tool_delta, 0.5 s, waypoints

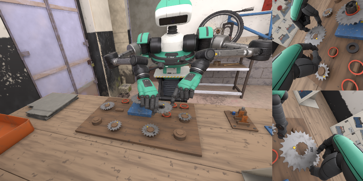R 35 313 455, -8 100 -6, 32 -3 -95, 21, tips 15 22 124, 15 71 125, 7 44 75, -10 40 67, -22 39 60. L 194 317 513, 0 100 1, 83 -1 56, 0, tips 33 -78 94, 28 -110 121, 6 -40 64, -10 -38 59, -22 -37 54. Base. Camera 421, -4 43 90, 100 10 0

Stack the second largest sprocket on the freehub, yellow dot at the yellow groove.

R477419478498502469479t501511498i501489498m500500495r500500495l502501495 L629503477500500469500t500500500i501492496m500501500r500500501l500500500 B500500500
